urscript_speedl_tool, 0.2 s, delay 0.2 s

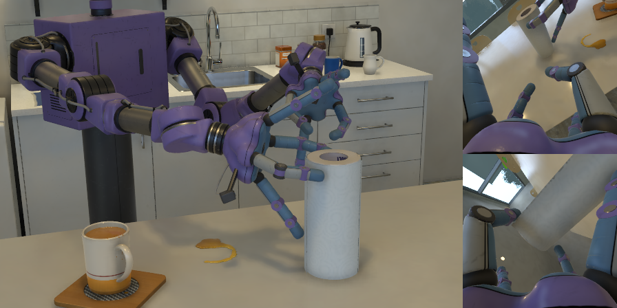R 152 402 1246, 94 19 -28, 28 0 96, 108, tips 0 -63 179, 145 0 159, 0 64 179, -145 0 158. L 187 420 1537, 2 41 -91, -95 -26 -14, 37, tips 0 29 179, 146 0 157, 0 -28 179, -145 0 159. Camera 1633, -1 29 96, 100 2 0

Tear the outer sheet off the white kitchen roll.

speedl(in_tool([0.003, -0.003, -0.029, -0.08, 0.04, -0.02]), a=5) # right
rq_move(147) # right
set_thumb([0.000, 0.035, 0.000]) # right
set_index([0.000, 0.000, 0.000]) # right
set_middle([0.000, -0.030, 0.000]) # right
set_ring([0.000, 0.000, 0.000]) # right
speedl(in_tool([0.000, 0.000, 0.000, 0.00, 0.00, 0.00]), a=5) # left
rq_move(206) # left
set_thumb([0.000, 0.000, 0.000]) # left
set_index([0.000, 0.000, 0.000]) # left
set_middle([0.000, 0.000, 0.000]) # left
set_ring([0.000, 0.000, 0.000]) # left
